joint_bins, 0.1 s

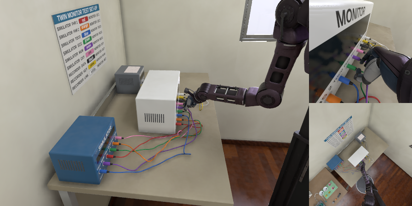R joints -8 4 55 87 -19 -49 88, 225 -547 68, 45 -21 -87, -51 -86 -6, 7, tips 14 25 91, 15 53 91, 5 37 62, -8 34 56, -18 33 50. Torso joints 888. Base. Camera 716 310 666, -31 -81 -49, -93 37 -4

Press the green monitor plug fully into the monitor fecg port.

131 130 128 120 127 133 130 22 128 128 128 128 128 128 128 128 128 128 128 128 128 128 128 128 128 128 128
